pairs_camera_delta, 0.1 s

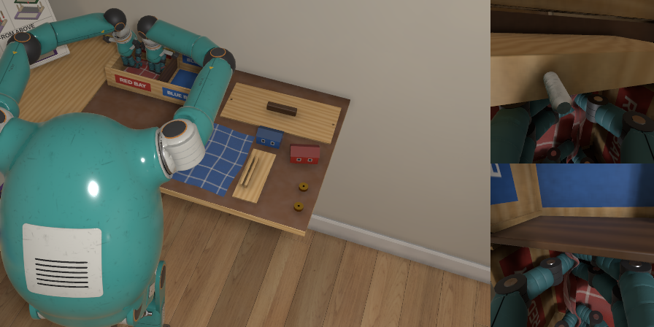R -289 -333 2015, 3 36 93, -32 89 -33, 0, tips 0 -7 144, 12 7 144, -12 6 146. L -376 -353 2031, 13 40 91, 32 -88 34, 0, tips 0 11 144, 12 -3 145, -12 -3 146. Base. Camera 1349, 4 -66 -75

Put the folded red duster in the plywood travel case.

R: position x=+3 y=+1 z=+1 rotation rx=+0.1 ry=+0.3 rz=-0.1 grip=+20 thumb thumb_x=+0 thumb_y=-14 thumb_z=+1 index index_x=+0 index_y=+13 index_z=+2 middle middle_x=+0 middle_y=+14 middle_z=+0 | L: position x=-3 y=-1 z=+1 rotation rx=+0.1 ry=-0.2 rz=-0.1 grip=+21 thumb thumb_x=+0 thumb_y=+10 thumb_z=+1 index index_x=+0 index_y=-17 index_z=+2 middle middle_x=+0 middle_y=-17 middle_z=+0 | base forward=+0 left=+0 turn_left=+0.0
